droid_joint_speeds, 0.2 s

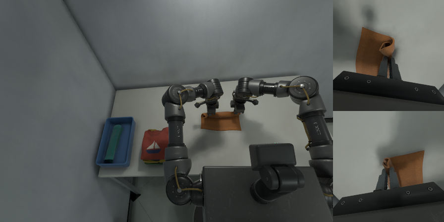R joints 105 2 -121 79 -63 17 78, 587 -67 54, 6 -1 -100, -100 0 -6, 8. L joints 105 7 -118 83 -64 15 76, 583 94 55, 5 -1 -100, 100 0 5, 7. Torso joints 633. Base. Camera -62 203 1074, 55 14 -83, 5 -99 -14

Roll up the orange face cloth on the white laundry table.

[0.04, 0.17, 0.07, 0.57, 0.13, -0.78, 0.36, 0.95, 0.04, 0.15, 0.05, 0.56, 0.11, -0.77, 0.36, 0.96, 0.001, 0.000, 0.000, 0.00]
